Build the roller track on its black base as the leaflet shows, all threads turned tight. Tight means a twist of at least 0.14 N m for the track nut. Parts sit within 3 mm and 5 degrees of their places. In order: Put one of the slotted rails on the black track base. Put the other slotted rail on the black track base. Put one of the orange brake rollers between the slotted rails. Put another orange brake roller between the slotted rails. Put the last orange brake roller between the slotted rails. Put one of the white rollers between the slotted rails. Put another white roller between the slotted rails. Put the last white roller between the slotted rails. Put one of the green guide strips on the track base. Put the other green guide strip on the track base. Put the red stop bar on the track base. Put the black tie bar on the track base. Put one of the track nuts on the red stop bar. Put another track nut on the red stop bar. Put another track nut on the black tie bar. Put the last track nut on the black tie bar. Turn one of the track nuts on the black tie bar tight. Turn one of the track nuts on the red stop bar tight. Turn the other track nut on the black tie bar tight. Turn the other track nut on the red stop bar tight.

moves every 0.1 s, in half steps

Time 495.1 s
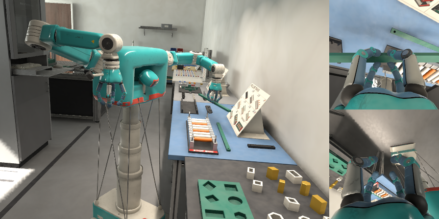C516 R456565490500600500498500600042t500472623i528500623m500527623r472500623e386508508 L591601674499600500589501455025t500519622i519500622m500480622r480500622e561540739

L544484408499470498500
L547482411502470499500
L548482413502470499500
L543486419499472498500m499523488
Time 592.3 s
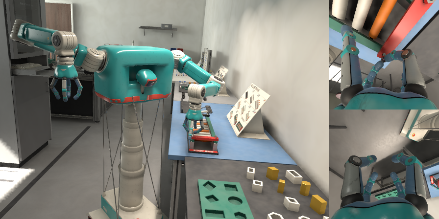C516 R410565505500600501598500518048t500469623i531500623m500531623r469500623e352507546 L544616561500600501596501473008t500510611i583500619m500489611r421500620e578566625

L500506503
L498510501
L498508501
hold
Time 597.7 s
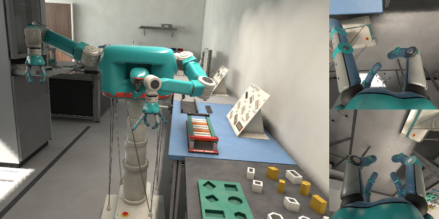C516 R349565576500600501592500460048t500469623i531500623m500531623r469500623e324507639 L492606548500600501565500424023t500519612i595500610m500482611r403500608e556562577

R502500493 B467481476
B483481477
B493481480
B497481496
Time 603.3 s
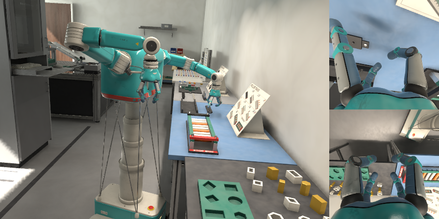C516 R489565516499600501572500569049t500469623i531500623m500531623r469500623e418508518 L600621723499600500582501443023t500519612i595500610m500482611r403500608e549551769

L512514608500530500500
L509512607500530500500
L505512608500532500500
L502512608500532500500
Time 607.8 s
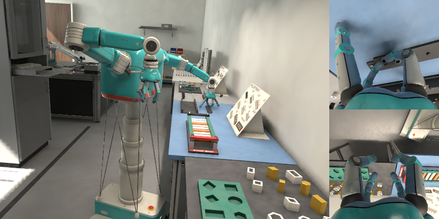C516 R489565516499600501572500569049t500469623i531500623m500531623r469500623e418508518 L603638777500600499540499409008t500511611i588500615m500489611r412500615e537553779

Li497500502r503500502
Li499500500r501500500
hold
Li499500500r497500498
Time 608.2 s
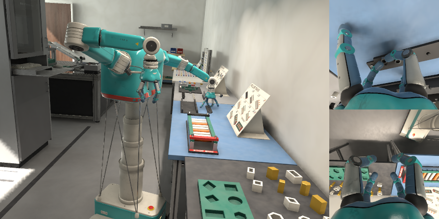C516 R489565516499600501572500569049t500469623i531500623m500531623r469500623e418508518 L603638777500600499540499409008t500511611i585500617m500489611r417500619e537553779

Li496500502
L500498500i495500503
L500490500
L498484501
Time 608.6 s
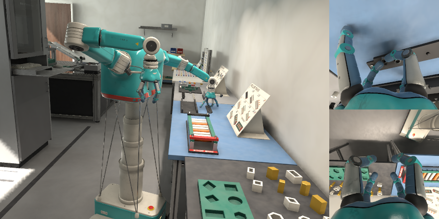C516 R489565516499600501572500569049t500469623i531500623m500531623r469500623e418508518 L603638776500600499540500409008t500511611i581500619m500489611r414500617e537552780

L500480500
L498474494
L497466482500496500500
L492466459498490501500
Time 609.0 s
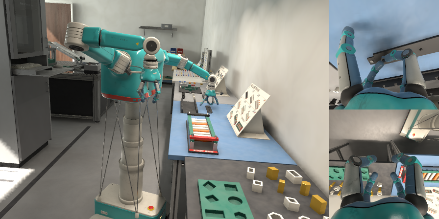C516 R489565516499600501572500569049t500469623i531500623m500531623r469500623e418508518 L602632775500600500541500409008t500511611i580500620m500489611r414500617e536549781

L484474427498484501500t500498499i502500499m500503498r498500498
L480482405498480501500i504500498r497500498
L479484397498478501500i505500497r496500497
L479484397498478501500
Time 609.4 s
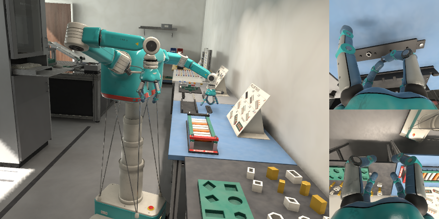C516 R489565516499600501572500569049t500469623i531500623m500531623r469500623e418508518 L599628757499600499553500415008t500511611i583500618m500489611r413500616e537546781

L477482398498476501500
L478482395498476501500
L476482396500476503500
L476482396500476503500i501500499r497500498
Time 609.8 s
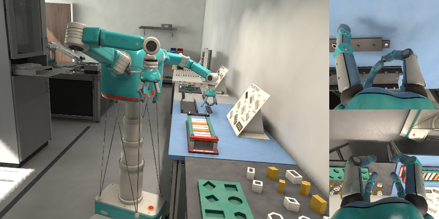C516 R489565516499600501572500569049t500469623i531500623m500531623r469500623e418508518 L594625734498600499567500426008t500511611i585500617m500489611r412500616e541547778

L476480396500478500500
L476480396500478500500
L476480396500476500500
L476480396500476500500
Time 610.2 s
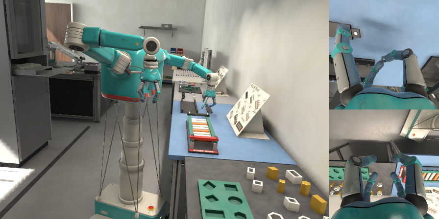C516 R489565516499600501572500569049t500469623i531500623m500531623r469500623e418508518 L589621712499600499579501438008t500511611i586500616m500489611r410500614e548552770

L476480396500476500500
L476482396500476500500
L476482396500478500500
L479482397500478500500
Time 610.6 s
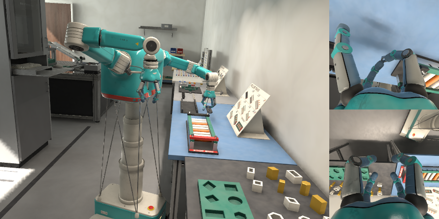C516 R489565516499600501572500569049t500469623i531500623m500531623r469500623e418508518 L584617690499600499588501453008t500511611i586500616m500489611r409500613e556558757

L479480397500478500500
L478482399500478500500
L479484404500478500500
L483492423500484500500
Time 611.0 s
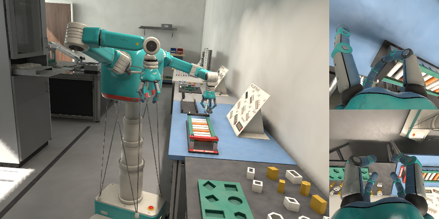C516 R489565516499600501572500569049t500469623i531500623m500531623r469500623e418508518 L580614668499600500595501468008t500511611i586500616m500489611r409500613e563562739

L489508454500490500500
L495514479
R498496501 Lt500497498m500504498
Lr501500500
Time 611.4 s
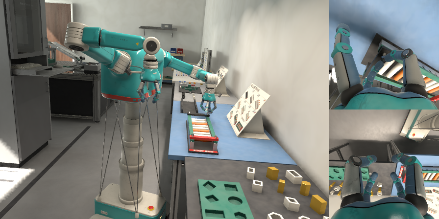C516 R489565516499600501572500569049t500469623i531500623m500531623r469500623e418508518 L578616661499600500596501472008t500511611i586500616m500489611r409500613e563563733

Li499500501
Lr501500501
Lr505500503
Li498500501m500505497r505500503
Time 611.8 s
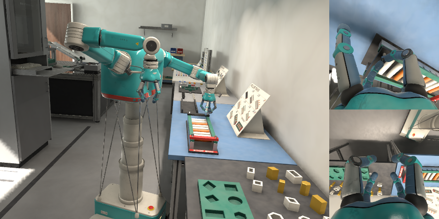C516 R489565516499600501572500569049t500469623i531500623m500531623r469500623e418508518 L578616662499600500596501472008t500511611i585500617m500489611r411500615e563563733

Lr502500502
L497498502r502500501
Li499500501r503500502
Lr501500501
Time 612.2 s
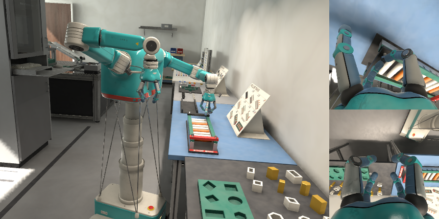C516 R489565516499600501572500569049t500469623i531500623m500531623r469500623e418508518 L578616662499600500596501472008t500511611i583500618m500489611r416500618e563564733

Li499500501r502500501
Li498500501r501500500
L502498499r499500499
L503502498500500497500r501500500
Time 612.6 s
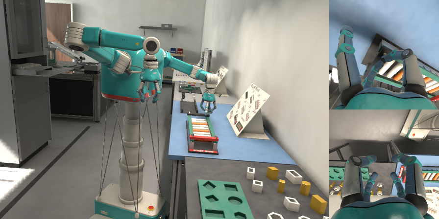C516 R489565516499600501572500569049t500469623i531500623m500531623r469500623e418508518 L578616662499600500596501472008t500511611i582500619m500489611r417500618e563564733

L502506499t500496497i499500500m500506496r503500501
L500508500
L498508501i499500501r502500501
L498508501i499500501r501500501
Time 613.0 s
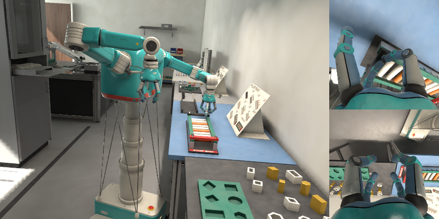C516 R489565516499600501572500569049t500469623i531500623m500531623r469500623e418508518 L578618661500600500596500472008t500511611i581500619m500489611r420500619e563564733

hold
hold
hold
Lt500498499m500503499
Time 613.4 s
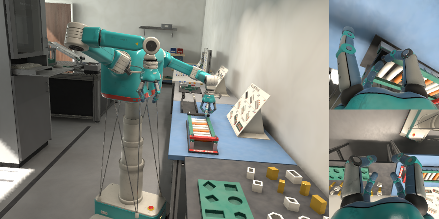C516 R489565516499600501572500569049t500469623i531500623m500531623r469500623e418508518 L578618661500600500596500472008t500511611i580500620m500489611r420500620e563565733

Lt500500501m500501500
Lt500502500m500498500
Lt500503500m500497500
Lt500505500m500495500
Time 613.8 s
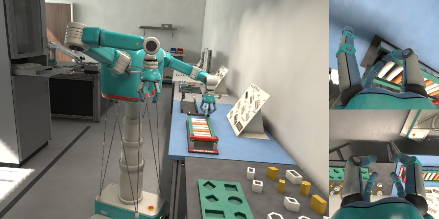C516 R489565516499600501572500569049t500469623i531500623m500531623r469500623e418508518 L578618661500600500596500472010t500512611i580500620m500488611r420500620e563565733

Lt500506500i505500497m500494500r495500497
L500498500i510500493m500495500r489500493
Li511500493r489500493
Li510500493r490500493
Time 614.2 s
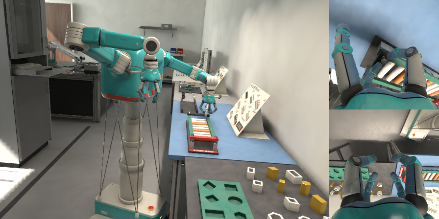C516 R489565516499600501572500569049t500469623i531500623m500531623r469500623e418508518 L579619661500600500596500472022t500518611i588500615m500482611r412500615e563565733

Li507500494r493500494
Li505500496r495500496
hold
Li502500498r498500498
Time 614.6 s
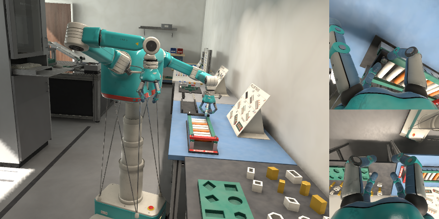C516 R489565516499600501572500569049t500469623i531500623m500531623r469500623e418508518 L579619661500600500596500472023t500518611i596500609m500482611r405500609e563565733

hold
hold
L498478501
L497460510500498500500
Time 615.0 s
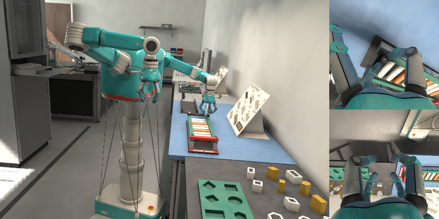C516 R489565516499600501572500569049t500469623i531500623m500531623r469500623e418508518 L579617661500600500596500472023t500518611i596500608m500482611r404500608e563564733

L497466540500496500500
L493484572501494502500
L492500595501492502500
L492510600500490500500
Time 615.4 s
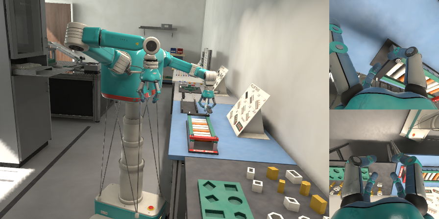C516 R489565516499600501572500569049t500469623i531500623m500531623r469500623e418508518 L578613675500600500597500477023t500518611i596500608m500482611r404500608e561561745

L493516602500490500500
L495516602500492500500
L503518602500492500500
L510518602500490500500
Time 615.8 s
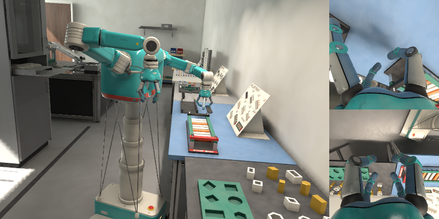C516 R489565516499600501572500569049t500469623i531500623m500531623r469500623e418508518 L577617697500600500599500483023t500518611i596500608m500482611r404500608e551557764

L514518601501488502500
L519518600501488502500
L523520600498490501500
L528518599498490501500
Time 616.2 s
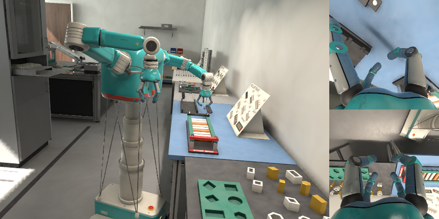C516 R489565516499600501572500569049t500469623i531500623m500531623r469500623e418508518 L582622718499600500600501491023t500518611i596500608m500482611r404500608e541551776

L529516598500490500500
L531514596502492499500e478476521
L534512597500492497500e481474519
L534512597500492497500e485482513
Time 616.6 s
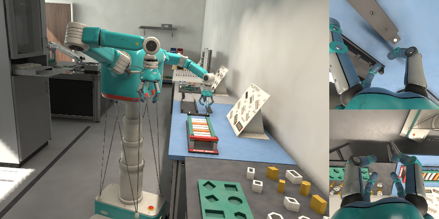C516 R489565516499600501572500569049t500469623i531500623m500531623r469500623e418508518 L588626739499600499600501498023t500518611i596500608m500482611r404500608e536546782

L534512597502492499500e487494509
L534510597502494499500e488502507
L533510592502494499500e492508503
L531508586502494499500e502508499
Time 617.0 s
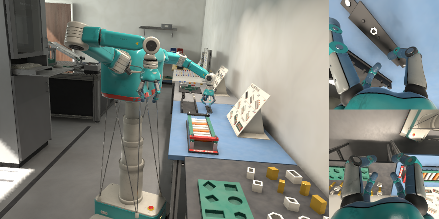C516 R489565516499600501572500569049t500469623i531500623m500531623r469500623e418507518 L596629759500600499600501503023t500518611i596500608m500482611r404500608e534546783

L524506567502494499500
L516502545
L507500522
hold
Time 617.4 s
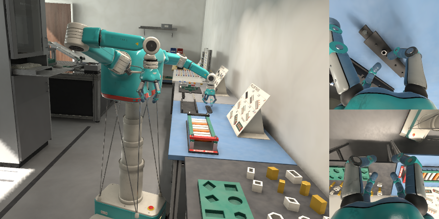C516 R489565516499600501572500569049t500469623i531500623m500531623r469500623e418508518 L600630770500600500600500506023t500518611i596500608m500482611r404500608e534547783

L500498500
hold
L500500500
L500512500
L501524502501500502500
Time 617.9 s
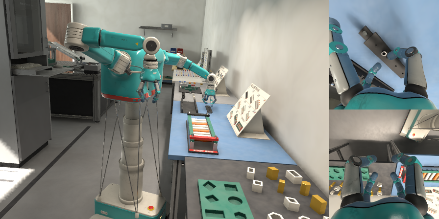C516 R489565516499600501572500569049t500469623i531500623m500531623r469500623e418508518 L600631770500600500600500506023t500518611i596500608m500482611r404500608e535548782

L501526502
L500520500501502502500
L500516500
L498512501500500500500
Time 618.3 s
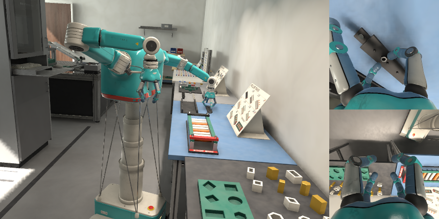C516 R489565516499600501572500569049t500469623i531500623m500531623r469500623e418508518 L600637770499600501600501505023t500518611i596500608m500482611r404500608e536552781

L498506501
hold
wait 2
Lt500495500m500505500
hold
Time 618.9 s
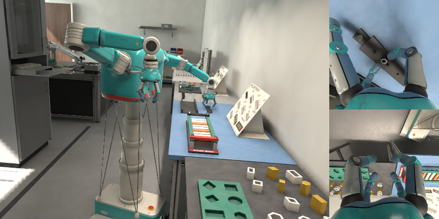C516 R489565516499600501572500569049t500469623i531500623m500531623r469500623e418508518 L600638770499600501600501506021t500517611i596500608m500483611r404500608e536552780

Lt500495500m500505500
Lt500496500m500505500
Lt500496500m500505500
Lt500495500m500505500
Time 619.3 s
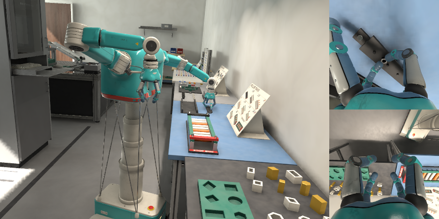C516 R489565516499600501572500569049t500469623i531500623m500531623r469500623e418508518 L600638770499600501600501506010t500512611i596500608m500488612r404500608e536552780

Lt500499499m500503498
L500500500t500497497i498500502m500506495r502500502
Li496500503r504500503
Lt500495497i495500504m500507496r505500504
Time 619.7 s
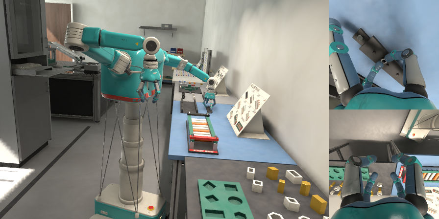C516 R489565516499600501572500569049t500469623i531500623m500531623r469500623e418508518 L600638770499600501600501506008t500511611i594500610m500489611r406500610e536553780

Lt500496498i495500504r505500504
L498500501i495500503r504500503
Li495500504r505500503
hold
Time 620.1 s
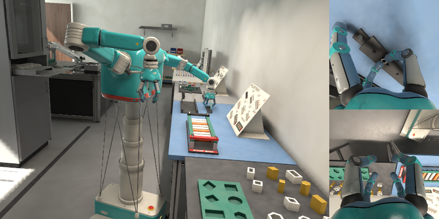C516 R489565516499600501572500569049t500469623i531500623m500531623r469500623e418508518 L600638770499600500600501505008t500511611i588500614m500489611r409500612e536553780

Li497500502r504500503
Li495500503r503500502
Li494500503
hold
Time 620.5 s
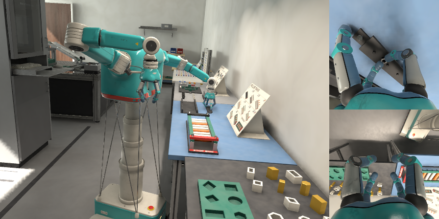C516 R489565516499600501572500569049t500469623i531500623m500531623r469500623e418508518 L600638770499600500600501505008t500511611i582500618m500489611r410500613e536553780

hold
L498494501
L498486501
L500482500
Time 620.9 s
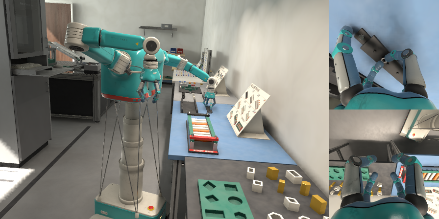C516 R489565516499600501572500569049t500469623i531500623m500531623r469500623e418508518 L600636770499600500600501506008t500511611i581500618m500490611r412500614e536552781

L499478498i499500501m500506496r502500502
L497472492500504500500
L493468483500508500500r502500502
L484472465498518501500i498500501r504500503
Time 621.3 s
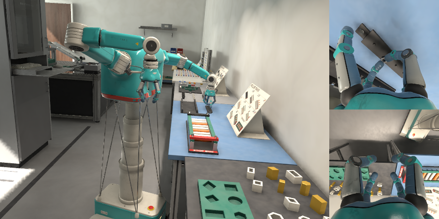C516 R489565516499600501572500569049t500469623i531500623m500531623r469500623e418508518 L599631767499600501600501501007t500511612i580500619m500490611r414500616e535548782

L475480449498530501500i499500501m500505497r504500503
L470486438498536501500t500497498i502500499m500503498r504500502
L467488435500536500500i504500498r501500500
L469488434500536500500i505500498r498500499
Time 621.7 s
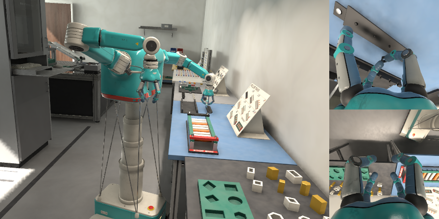C516 R489565516499600501572500569049t500469623i531500623m500531623r469500623e418508518 L593628754499600501597501475008t500511611i582500618m500489611r418500618e534545783

L469488434498536501500i504500498
L469486434498538501500
L469486434498538501500i503500498r499500499
L470486435498536501500i501500499r499500499
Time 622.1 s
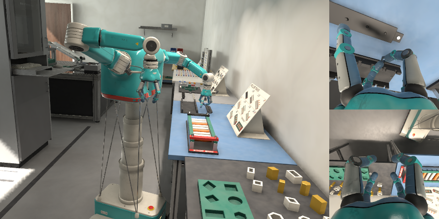C516 R489565516499600501572500569049t500469623i531500623m500531623r469500623e418508518 L586625740499600500586501449008t500511611i587500616m500489611r415500617e535544783

L467488435498536501500
L467488435500536500500i501500499
L467486435500538500500i500500499
L469486434498536501500
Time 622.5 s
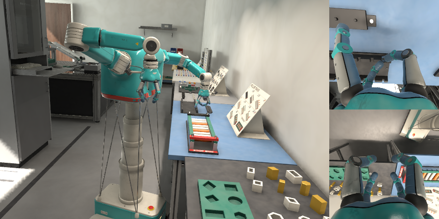C516 R489565516499600501572500569049t500469623i531500623m500531623r469500623e418508518 L579623726499600501569501428008t500511611i586500616m500489611r414500616e537546781

L469488434498536501500
L467486435498536501500
L467486435500536500500
L468486436500538500500
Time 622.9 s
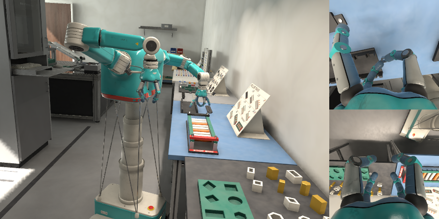C516 R489565516499600501572500569049t500469623i531500623m500531623r469500623e418508518 L573621712499600501547501412008t500511611i586500616m500489611r414500616e542550776

L468486436499538498500
L468486436497536500500
L467486435498536501500
L467486435500536500500e534516455
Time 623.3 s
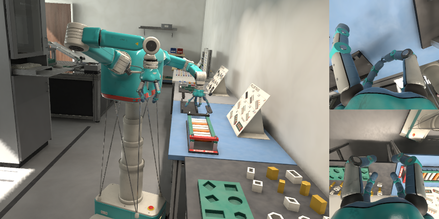C516 R489565516499600501572500569049t500469623i531500623m500531623r469500623e418508518 L566618698499600500521500402008t500511611i586500616m500489611r414500616e548555769

L467488435500536500500
L469488434500536500500
L469488434500536500500
L468486436500538500500
